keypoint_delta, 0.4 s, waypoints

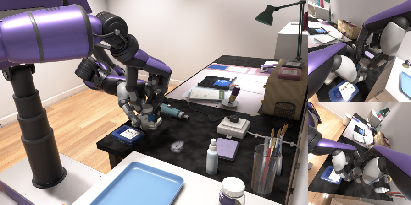R -53 398 857, -4 100 -1, 73 3 68, 38, tips 26 48 217, 41 112 220, 10 113 219, -18 75 98, -39 74 89. L -57 463 863, 35 62 -71, -90 0 -45, 49, tips 27 -44 217, 41 -119 219, 10 -119 219, -17 -75 98, -39 -74 89. Camera 575, -2 42 91, 100 5 0

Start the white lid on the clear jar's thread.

R499500499504500527501499476t503527492i498485496m500489497r500501500l501500500 L500499501513500506486500493t502473493i499512498m500514495r500499500l501500500
